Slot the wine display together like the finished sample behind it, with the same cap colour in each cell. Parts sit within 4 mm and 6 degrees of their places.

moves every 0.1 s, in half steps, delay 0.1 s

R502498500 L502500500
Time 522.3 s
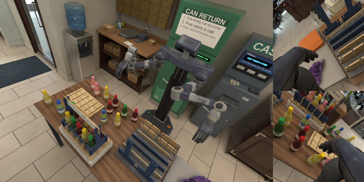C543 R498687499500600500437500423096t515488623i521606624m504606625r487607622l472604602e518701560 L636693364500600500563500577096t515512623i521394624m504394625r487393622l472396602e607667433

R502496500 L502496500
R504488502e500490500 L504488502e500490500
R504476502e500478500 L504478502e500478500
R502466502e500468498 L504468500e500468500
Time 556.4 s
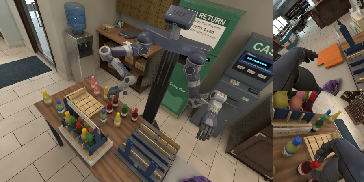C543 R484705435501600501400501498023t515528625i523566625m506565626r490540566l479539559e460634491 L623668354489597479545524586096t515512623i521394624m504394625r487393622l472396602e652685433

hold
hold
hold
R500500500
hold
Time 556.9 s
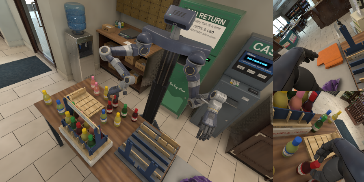C543 R484705435501600501400501498023t515528625i523566625m506565626r490540566l479539559e460634491 L623668354489597479545524586096t515512623i521394624m504394625r487393622l472396602e652685433

hold
hold
B501504505
B504514519
R502498500 B507527536
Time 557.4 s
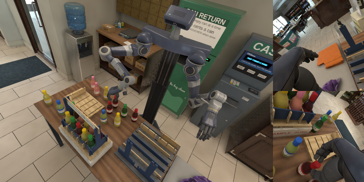C543 R484705434502600501400502497023t515528625i523566625m506565626r490540566l479539559e460634490 L624668354489597479545524586096t515512623i521394624m504394625r487393622l472396602e653685433

B509535548
B509537549
B508531541
B505518524
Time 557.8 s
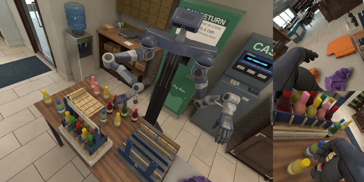C543 R504705411501600502401501484023t515528625i523566625m506565626r490540566l479539559e473634463 L653668349492597478533524591096t515512623i521394624m504394625r487393622l472396602e671685432

hold
hold
hold
hold
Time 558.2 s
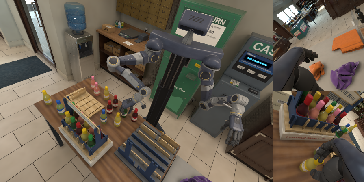C543 R511705405501600501402501480023t515528625i523566625m506565626r490540566l479539559e477634457 L663668350492597477529524592096t515512623i521394624m504394625r487393622l472396602e677685432

hold
hold
hold
hold
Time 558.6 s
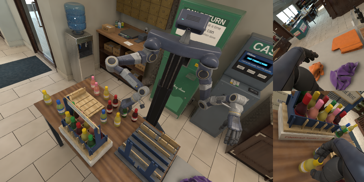C543 R510705405501600501402502480023t515528625i523566625m506565626r490540566l479539559e477634456 L662668350493597477529524592096t515512623i521394624m504394625r487393622l472396602e677685432

hold
hold
R517502496500496500500
R541506488500492500500
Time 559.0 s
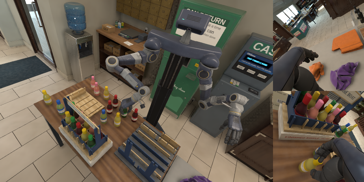C543 R510705405501600501402501480023t515528625i523566625m506565626r490540566l479539559e477634456 L662668350493597477529524592096t515512623i521394624m504394625r487393622l472396602e677685432

R564508480500488500500
R579510478500484500500e539518438
R587512477498482500500e549518431
R591514475498482500500e558520430
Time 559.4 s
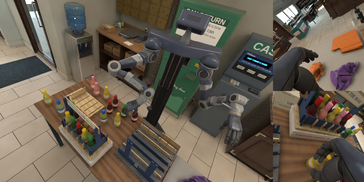C543 R523707401501600502404501471023t515528625i523566625m506565626r490540566l479539559e483638446 L662668350493597477529524592096t515512623i521394624m504394625r487393622l472396602e677685432

R593514473500480500500e563520432
R595514474500480500500e567522438
R595514474498480500500e570520445
R593514473498480500500e569514451
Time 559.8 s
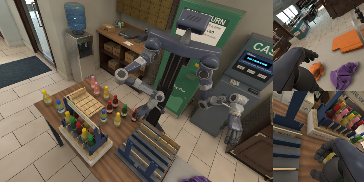C543 R544710395500600502409501458023t515528625i523566625m506565626r490540566l479539559e497642431 L662668350493597477529524592096t515512623i521394624m504394625r487393622l472396602e677685432

R593512473498480500500e573510455
R593512473498480498500e575508459
R593514473498480498500e576508466
R591514473498480500500e577506470
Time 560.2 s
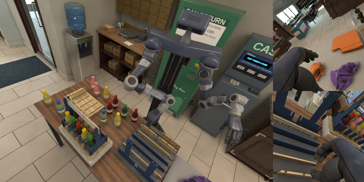C543 R565713388500600501417501444023t515528625i523566625m506565626r490540566l479539559e514645420 L663668350493597477529524592096t515512623i521394624m504394625r487393622l472396602e677685432

R591512473498480500500e579502474
R591512473498482500500e580502480
R591512473498482498500e580502486
R591516475498480498500e579500490
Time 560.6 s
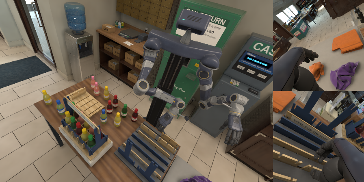C543 R586717381499600500426500433023t515528625i523566625m506565626r490540566l479539559e533646414 L663668350493597477529524592096t515512623i521394624m504394625r487393622l472396602e677685432

R579524478498482500500
R562534482498486500500
R535538490498492498500
R512532497
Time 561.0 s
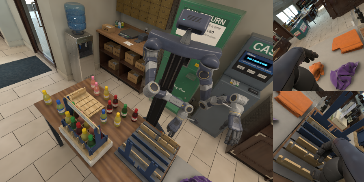C543 R603721376499600500435500424023t515528625i523566625m506565626r490540566l479539559e549647414 L663668350493597477529524592096t515512623i521394624m504394625r487393622l472396602e677685432

R500518502
hold
R498500504500500500500
hold
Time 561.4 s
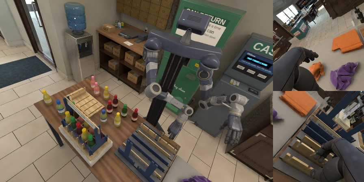C543 R606727375500600500436500423023t515528625i523566625m506565626r490540566l479539559e552650415 L662668350493597477529524592096t515512623i521394624m504394625r487393622l472396602e677685432

R500502502
R500516502
R500532502e511510507
R498542500e517512508
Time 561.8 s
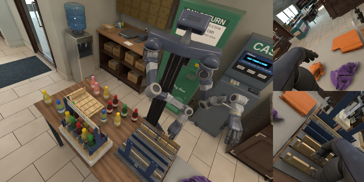C543 R606729375500600500437500423023t515528625i523566625m506565626r490540566l479539559e552651415 L663668350493597477529524592096t515512623i521394624m504394625r487393622l472396602e677685432

R498546500500498500500
R500542502
R500532502
R500518504
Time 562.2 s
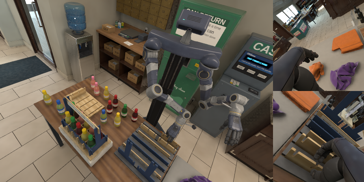C543 R606739375500600500437500422023t515528625i523566625m506565626r490540566l479539559e556654418 L662668350493597477529524592096t515512623i521394624m504394625r487393622l472396602e677685432

hold
hold
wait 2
Rt500506500i500496500m500494500
hold
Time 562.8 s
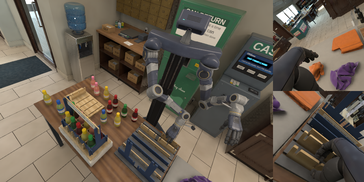C543 R606741375500600500437500422023t515528625i523566625m506565626r490540566l479539559e556656419 L662668350493597477529524592096t515512623i521394624m504394625r487393622l472396602e677685432

Rt500506499i500495500m500494499
Rt500506499i500495500m500494499
Ri500495500m500494500
Ri500495500
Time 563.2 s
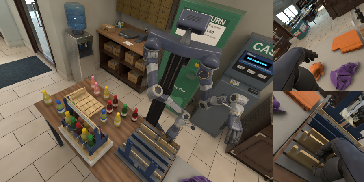C543 R606741375500600500437500422010t516534624i523561625m506558625r490540566l479539559e556655419 L662668350493597477529524592096t515512623i521394624m504394625r487393622l472396602e677685432

Rt499503500i500495500m500495500
Rt500498500i500495500m500500499
Ri500495500
Rt500503499i500499499m500497499
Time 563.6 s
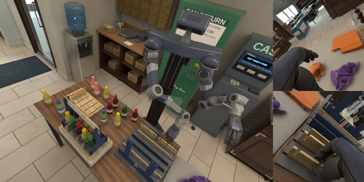C543 R606741375500600500437500422003t515536624i524555626m507554626r490540566l479539559e556655419 L662668350493597477529524592096t515512623i521394624m504394625r487393622l472396602e677685432

R498496502t501511497i499498498m499494498r500500498l500501499
R498488504t501516495i499496497m499492497r500500497l501500497
R500470504t501515495i499495498l501501497
R500450502m500492496r500500497
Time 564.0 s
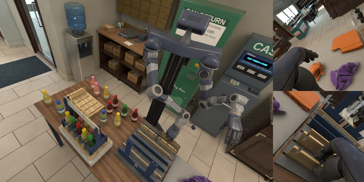C543 R606740375500600500437500422001t515537624i523554625m506553625r490540565l479539558e556655418 L662668350493597477529524592096t515512623i521394624m504394625r487393622l472396602e677685432

R498444502r500500497l501501498e488472485
R498450502l500500498
R500464502r500500497l500500498
hold
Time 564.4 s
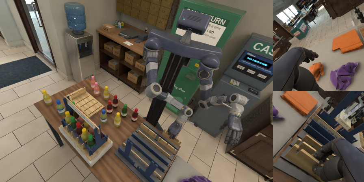C543 R606728375500600500437500422001t515538624i524554625m507553625r490540561l479540555e553650415 L662668350493597477529524592096t515512623i521394624m504394625r487393622l472396602e677685433

R498496504t501513496r500500497l500501498
hold
hold
R500470502r500501498l500501498
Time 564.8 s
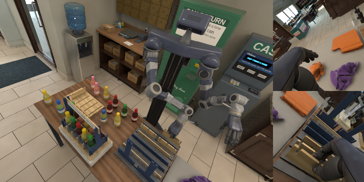C543 R606727375500600500437500422001t515538624i524554625m507553625r490540558l479541552e552649415 L663668350493597477529524592096t515512623i521394624m504394625r487393622l472396602e677685433

R500436502
R500410502e486460482
R495398506r499502499e484450480
R485394509500504502500e478450484
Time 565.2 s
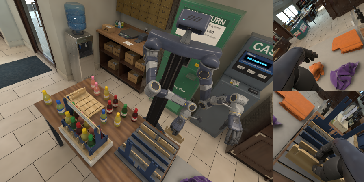C543 R606712375500600500437500422001t516538624i524554625m507553625r491541556l478541551e549644413 L662668350493597477529524592096t515512623i521394624m504394625r487393622l472396602e677685432

R469402513500506502500e469454487
R442426520502512502500e450466493
R415454529504518504500e434480501
R400480534504520504500e425472504
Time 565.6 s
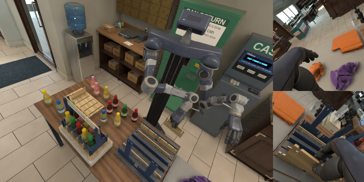C543 R597694378499600500432499427001t516538624i524554625m507553625r490542556l478542551e541635410 L663668350492597477529524592096t515512623i521394624m504394625r487393622l472396602e677685432

R396494536502520504500e429450505
R396500536502520504500e435432507
R396500536503522506500e434434513
R394500535503522506500e433456521
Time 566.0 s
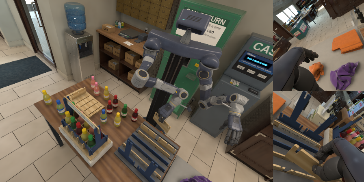C543 R574692385496600502422498438001t516538624i524554625m507553625r490543556l478542551e525624411 L662668350493597477530524592096t515512623i521394624m504394625r487393622l472396602e677685432

R394500535504522504500e431460529
R394500535504522504500e432456533
R396498536504520504500e434472539
R396500536504520504500e429482547
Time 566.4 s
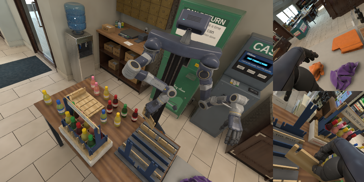C543 R553692392493600504413496450001t516538624i524554625m507553625r490543556l478542551e510614417 L663668350492597477529524592096t515512623i521394624m504394625r487393622l472396602e677685432

R396500536501522506500e435484550
R396498536501522506500e438482554
R398498536503520506500m498491495e438480560
R398498538504520504500e447480563
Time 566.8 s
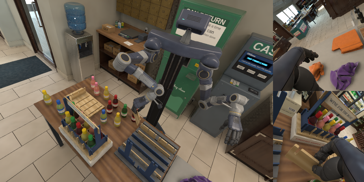C543 R527692400490599508406493466001t516538624i524554625m507553625r490543556l478542551e495610429 L662668350493597477529524592096t515512623i521394624m504394625r487393622l472396602e677685433

R399500540502520504500e451480567
R399498544501520506500e455482570
R401498546501522506500
R403498548501522506500
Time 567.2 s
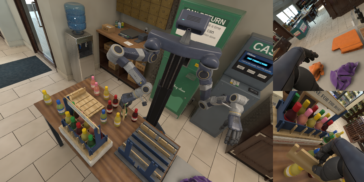C543 R504692409488599511402490481001t515538624i524554625m506553625r490543556l478542551e483606444 L662668350493597477529524592096t515512623i521394624m504394625r487393622l472396602e677685432

R404498550502522504500
R406498555504522504500
R408500559503522506500e476500578
R411498561501522506500e480506580
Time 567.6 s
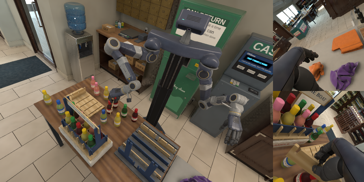C543 R482692420487598515401487498001t515538624i524554625m506553625r490543556l478542551e475603461 L662668350493597477529524592096t515512623i521394624m504394625r487393622l472396602e677685432

R413498561501522506500
R413498563501522506500
R413500565501522506500e498488562
R413498563501522506500e503486549
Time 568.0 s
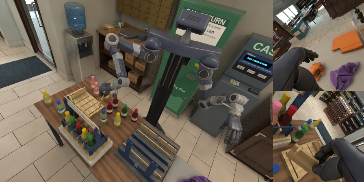C543 R465692432486597518402484513001t515538624i524554625m506553625r490543556l478542551e472603479 L662668350493597477529524592096t515512623i521394624m504394625r487393622l472396602e677685432

R413498563503522506500e504488543
R413498563504522504500
R413498563502522504500
R413498563501522506500
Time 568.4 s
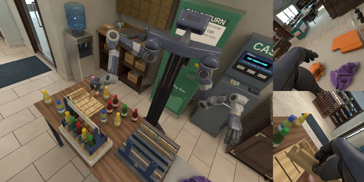C543 R445692446486596523406480529001t515538624i524554625m506553625r490543556l478542551e473601489 L662668350493597477529524592096t515512623i521394624m504394625r487393622l472396602e677685432

R413498563501522506500e500524536
R413500563501522506500
R415508564503522506500
R426530555501518506500e495550510
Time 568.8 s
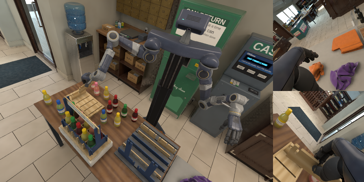C543 R422693462487595527415476546001t515538624i524554625m506553625r490543556l478542551e473606497 L662668350493597477529524592096t515512623i521394624m504394625r487393622l472396602e677685432

R439558544502514504500e494574503
R463584528502510502500t500513495m500492496
R485600511500504502500e500592484
R498606502
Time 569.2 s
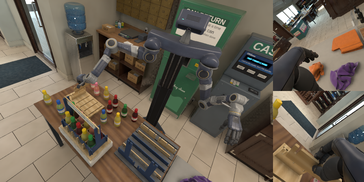C543 R411708471489595530420474554001t515538624i524554625m506553625r490543556l478542551e472620498 L662668350493597477529524592096t515512623i521394624m504394625r487393622l472396602e677685432

R504606498
R506588497
R506566497
R504534498
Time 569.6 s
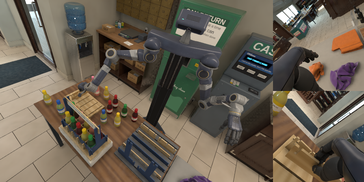C543 R410729471488595529420473554001t515538624i524554625m506553625r490543556l478542551e474638493 L662668350493597477529524592096t515512623i521394624m504394625r487393622l472396602e677685432

hold
R502498500
hold
R502500500
R504508496500498500500
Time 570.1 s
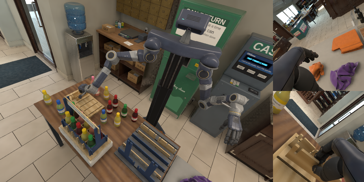C543 R410732471488595529420473554001t515538624i524554625m506553625r490543556l478542551e474641491 L662668350493597477529524592096t515512623i521394624m504394625r487393622l472396602e677685432

R505516494500494500500
R502518496
R502512498500498500500
R506506497
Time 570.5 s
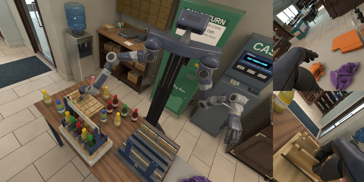C543 R411735470487595529419473552001t515538624i524554625m506553625r490543556l478542551e475643490 L662668350493597477529524592096t515512623i521394624m504394625r487393622l472396602e677685432

R509502495
R506500497498500498500
R502500500495500493500
R495498506493502491500
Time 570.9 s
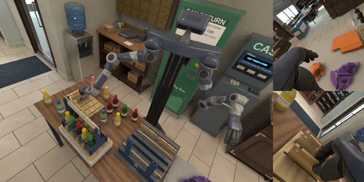C543 R412736469489595528418475552001t515538624i524554625m506552625r490543556l478542551e475644489 L662668350493597477529524592096t515512623i521394624m504394625r487393622l472396602e677685432

R493498507493502491500t499510496i499496498m499493496
R493498507493502491500t498508497i499497499m499494497
R493498505491502491500
R493498507491502491500
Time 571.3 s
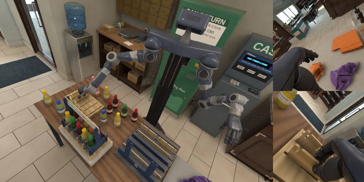C543 R410737469496597523418484554001t515537624i524554625m506552625r490543556l478542551e475644491 L662668350493597477529524592096t515512623i521394624m504394625r487393622l472396602e677685432

R493498507491500491500
R493498507493500491500
R495498506493502491500
R495498506493502491500
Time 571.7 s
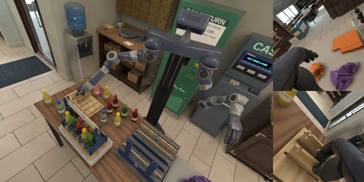C543 R408737470503599517417493556001t515537624i523554625m506552625r490543556l478542551e476643493 L662668350493597477529524592096t515512623i521394624m504394625r487393622l472396602e677685432

R495498506493502493500
R498498504
hold
hold
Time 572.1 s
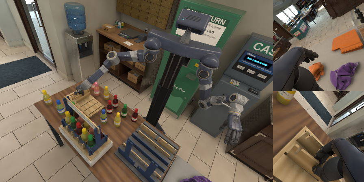C543 R407737471508599513418499557001t515537624i523554625m506552625r490543556l478542551e476644494 L662668350493597477529524592096t515512623i521394624m504394625r487393622l472396602e677685432

hold
hold
R504496500
R506496501500500498500
hold
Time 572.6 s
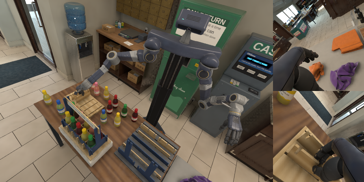C543 R408737471508599513418499557001t515537624i523554625m506552625r490543556l478542551e476644494 L662668350493597477529524592096t515512623i521394624m504394625r487393622l472396602e677685432

hold
hold
R502498502498500502500
R500500502494498501500
R500500504492498501500
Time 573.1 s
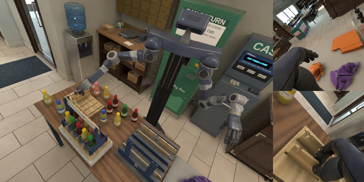C543 R408737471508599512418500557001t515537624i523554625m506552625r490543556l478542551e476644495 L662668350493597477529524592096t515512623i521394624m504394625r487393622l472396602e677685432

R500500504492498501500
R500498502494498501500
R500498502494498501500
R500500502494498501500
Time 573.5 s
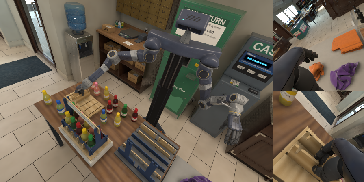C543 R407737471507600507417502555001t515537624i523554625m506552625r490543556l478542551e476644498 L662668350493597477529524592096t515512623i521394624m504394625r487393622l472396602e677685432

R500500502494500501500
R504502504492500501500
R505504507492500503500
R507508507493500505500
